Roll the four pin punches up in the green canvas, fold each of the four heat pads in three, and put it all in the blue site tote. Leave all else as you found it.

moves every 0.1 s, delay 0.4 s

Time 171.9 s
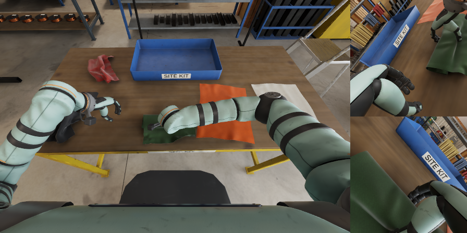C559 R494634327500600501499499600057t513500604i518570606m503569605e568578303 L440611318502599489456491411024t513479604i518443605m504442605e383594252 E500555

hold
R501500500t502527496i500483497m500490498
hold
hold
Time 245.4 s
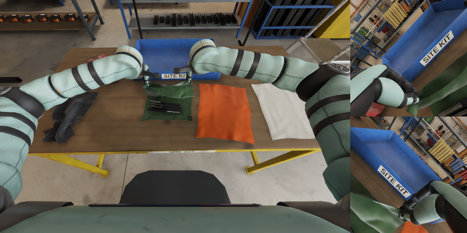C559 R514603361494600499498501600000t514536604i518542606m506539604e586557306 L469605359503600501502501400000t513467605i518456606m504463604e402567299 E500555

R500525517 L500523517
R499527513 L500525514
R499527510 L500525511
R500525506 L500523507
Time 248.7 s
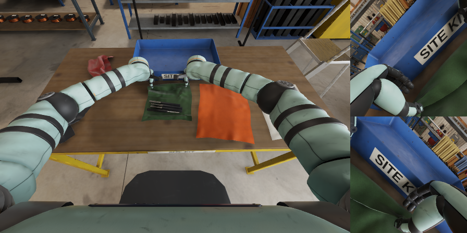C559 R514630382493600500498500600026t513520605i517559606m503558606e569570306 L469629380503600501502501400029t512481605i517440605m503440605e417575302 E500555

R501492469m500498500 L492495479499498500500
R502495460m500498500 L490497473499498500500e480499491
R502496456 L490497470499497500500
R501498458499500499500 L492498472499497500500
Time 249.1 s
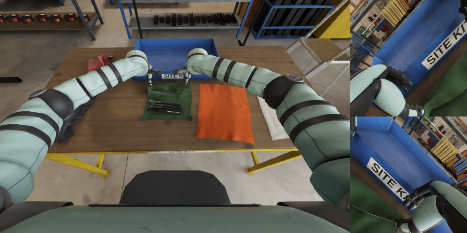C559 R514621380494600500498500600027t513520605i517559606m503561606e572566307 L468622379503600502502502400038t512486605i517435605m503435605e414573302 E500555

R501500461 L494500475499498500500
R501503464499501500500e511502495 L495502478499498500500
R501505466499502500500 L495505478499497500500
R500508466499502499500 L497507478500497500500
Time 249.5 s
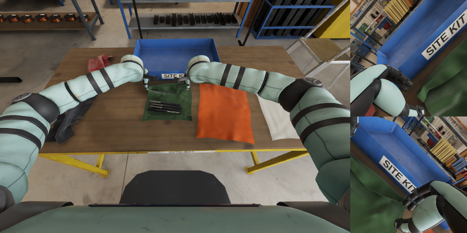C559 R514619365493600501498499600026t513520605i518559606m503559606e583566304 L464620369503600501506501400039t512487605i517435605m503434605e405573298 E500555

R500510466499502499500 L497508479500497500500
R500510470 L498509482500497500500
R500510475500502500500 L499508485500498501500
R500509481 L500506488500498501500
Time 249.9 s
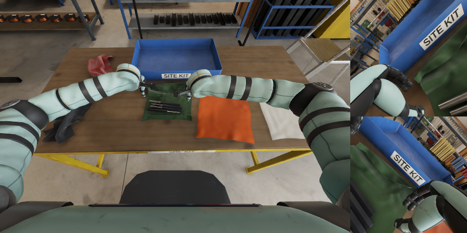C559 R514620349494600500499500600026t513520605i518559606m503559605e588568301 L462622359503600501510500401039t512487605i517435605m503434605e400574294 E500555

R500506487499501499500 L501504492
R500502492
R500499497500500500500
R500499499
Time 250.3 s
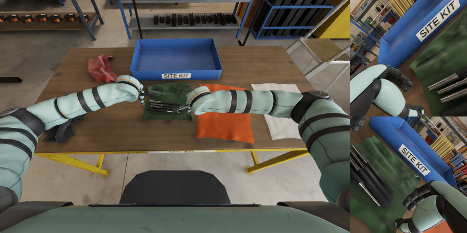C559 R514625336494600501502500600026t513520605i518559606m503559605e590573299 L461626351503600502514501401039t512487605i517435605m503434605e397578290 E500555

hold
hold
R500500499 L500500499500501500500
R500502499500500501500 L500502499500502500500
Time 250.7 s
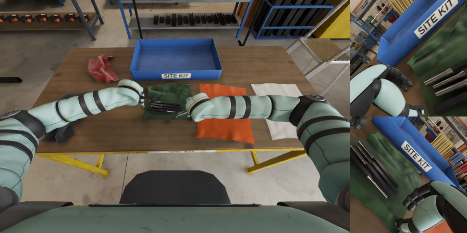C559 R514627333495600500503500600026t513520605i518559606m503559605e590575298 L461628349503600502515501401039t512487605i517435605m503434605e397579289 E500555

R501505499501500502500 L501504499500503500500
R501506499501500502500 L502505499500504500500
R500507498501500502500 L502505499500504500500
R500507498501500502500 L501505499500504500500
R501505499 L501505499500504500500
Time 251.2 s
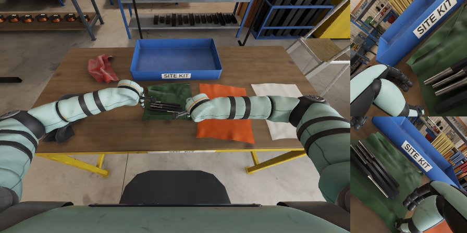C559 R514628333494600500503500600026t513520605i518559606m503559605e590575298 L461628349503600501514501401039t512487605i517435605m503434605e397579289 E500555

R501504499500500501500 L501504499500504501500
R500503499500500502500 L501502499
R500502499 L501501499500501500500
hold
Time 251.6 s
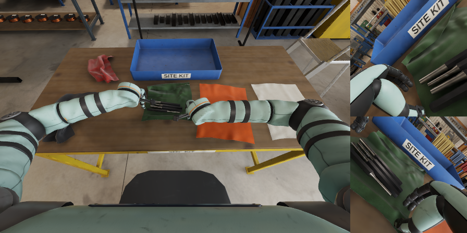C559 R514632333491600501503499600026t513520605i518559606m503559605e590578296 L461631349503600501508501400039t512487605i517435605m503434605e397580288 E500555

hold
hold
L501498499
L503498498
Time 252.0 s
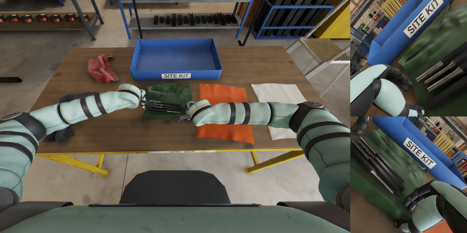C559 R514634333489599501503499600026t513520605i518559606m503559605e591579295 L462633349502600501504501400039t512487605i517435605m503434605e397580288 E500555

L505498498500501500500
Rm500499500 L505499498
L505499499
L506498499
L506498498e504498504
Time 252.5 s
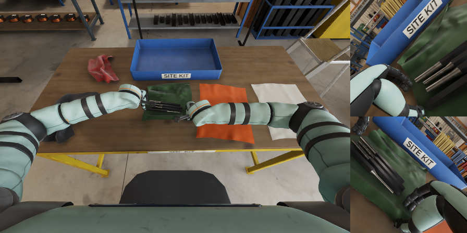C559 R514634333489599501503499600026t513520605i518559606m503559605e591579295 L462633349502600501503501400039t512487605i517435605m503434605e397580288 E500555

L506498498
L506498498
L506499498t501500500
Rm500501500 L505499498i501500501
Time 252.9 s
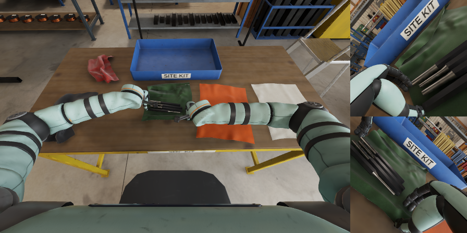C559 R514634333489599501503499600026t513520605i518559606m503558605e591579295 L465633349502600501503501400039t512487605i517435605m503434605e399581289 E500555

L504498498
L503498499
L502499499
hold
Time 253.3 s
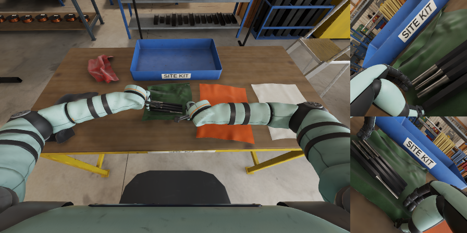C559 R514634333489599501503499600026t513520605i518559606m503558605e591579295 L467633348502600501503501400039t512486605i517435605m503434605e400581290 E500555

L501498499
L501498499i500501499
hold
L500498499t500497500i500505499m500502500
R500498499501500499500 L498495499t500495500m500505500
